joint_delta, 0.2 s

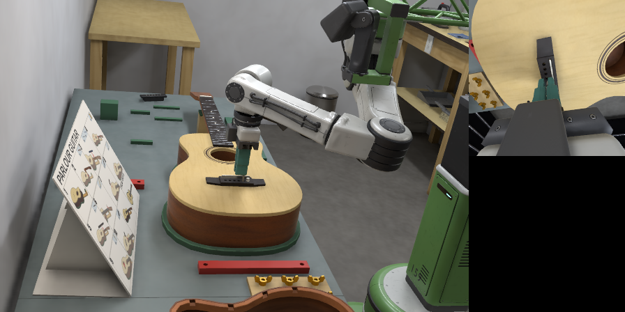R joints -82 80 84 118 -84 -100 -35, 670 149 1015, 0 0 -100, 0 -100 0, 7. Torso joints 446. Base. Camera 969 1390 1624, -20 -89 -41, -98 16 12

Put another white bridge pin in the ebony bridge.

R498491510500513505503493 B500500500
